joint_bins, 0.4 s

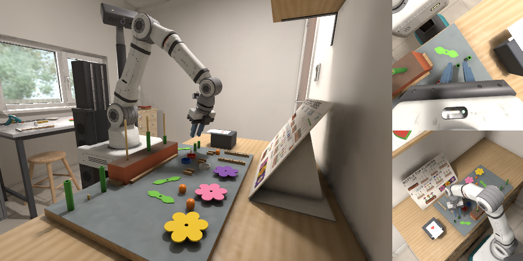R joints 0 19 116 14 68 24, 434 51 98, -36 22 -91, 52 86 0, 24. Torso joints 397. Camera 748 -665 281, -39 90 -21, 91 40 2

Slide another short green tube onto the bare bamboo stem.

128 131 129 128 124 127 57 128
